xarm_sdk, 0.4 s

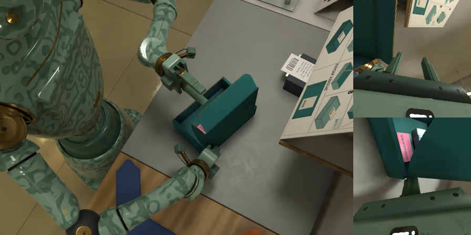R 573 -84 55, 24 71 -66, 38 56 74, 0. L 524 -21 319, 82 -56 10, -8 5 100, 52. Base. Camera 636 -414 1161, -18 35 -92, 97 23 -10
right.set_servo_cartesian([573.0, -83.7, 55.4, 131.9, -8.0, 154.1])
right.set_gripper_position(0)
left.set_servo_cartesian([524.0, -20.9, 318.9, 84.5, -0.6, 55.6])
left.set_gripper_position(398)
base.move(0.0, 0.0, 0.0)

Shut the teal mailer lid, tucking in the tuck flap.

right.set_servo_cartesian([573.1, -83.8, 55.1, 131.9, -8.1, 154.1])
left.set_servo_cartesian([554.3, -42.3, 319.8, 83.8, -0.6, 55.6])
left.set_gripper_position(341)
base.move(0.0, 0.1, 0.0)
